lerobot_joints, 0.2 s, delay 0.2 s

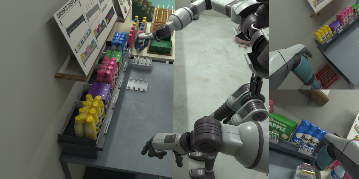R joints 87 72 -101 111 11 -46 94, 707 -405 196, 33 0 -95, 93 -19 32, 5, tips 21 39 153, 24 76 155, 9 55 93. L joints 116 106 -102 110 91 -54 -8, 487 648 357, 0 1 -100, -99 17 0, 85, tips 21 14 152, 22 -130 152, 9 -54 93. Torso joints 534. Base. Camera 562 1095 1089, 8 -74 -67, -99 -15 5
{"right_j1.pos": 87.5, "right_j2.pos": 71.7, "right_j3.pos": -100.7, "right_j4.pos": 111.1, "right_j5.pos": 10.8, "right_j6.pos": -45.8, "right_j7.pos": 94.1, "right_grip.pos": 5, "right_thumb_x.pos": 21.4, "right_thumb_y.pos": 39.5, "right_thumb_z.pos": 152.9, "right_index_x.pos": 23.7, "right_index_y.pos": 76.0, "right_index_z.pos": 155.1, "right_middle_x.pos": 8.9, "right_middle_y.pos": 54.6, "right_middle_z.pos": 92.7, "left_j1.pos": 115.5, "left_j2.pos": 106.4, "left_j3.pos": -101.6, "left_j4.pos": 109.9, "left_j5.pos": 90.7, "left_j6.pos": -53.5, "left_j7.pos": -7.5, "left_grip.pos": 72, "left_thumb_x.pos": 21.1, "left_thumb_y.pos": 13.8, "left_thumb_z.pos": 151.8, "left_index_x.pos": 21.6, "left_index_y.pos": -129.5, "left_index_z.pos": 152.4, "left_middle_x.pos": 8.5, "left_middle_y.pos": -54.4, "left_middle_z.pos": 92.7, "t1.pos": 534.3, "forward.pos": 0.0, "left.pos": 0.0, "turn_left.pos": 0.0}

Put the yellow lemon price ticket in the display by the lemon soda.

{"right_j1.pos": 82.1, "right_j2.pos": 72.0, "right_j3.pos": -100.2, "right_j4.pos": 106.9, "right_j5.pos": 4.2, "right_j6.pos": -41.2, "right_j7.pos": 98.8, "right_grip.pos": 4, "right_thumb_x.pos": 21.5, "right_thumb_y.pos": 39.4, "right_thumb_z.pos": 152.9, "right_index_x.pos": 23.5, "right_index_y.pos": 75.5, "right_index_z.pos": 154.2, "right_middle_x.pos": 8.9, "right_middle_y.pos": 54.7, "right_middle_z.pos": 92.3, "left_j1.pos": 115.5, "left_j2.pos": 106.3, "left_j3.pos": -101.7, "left_j4.pos": 109.9, "left_j5.pos": 90.6, "left_j6.pos": -53.5, "left_j7.pos": -7.5, "left_grip.pos": 72, "left_thumb_x.pos": 21.7, "left_thumb_y.pos": 13.9, "left_thumb_z.pos": 151.5, "left_index_x.pos": 21.6, "left_index_y.pos": -129.5, "left_index_z.pos": 152.3, "left_middle_x.pos": 8.5, "left_middle_y.pos": -54.6, "left_middle_z.pos": 92.0, "t1.pos": 534.9, "forward.pos": 0.2, "left.pos": 0.0, "turn_left.pos": 0.0}
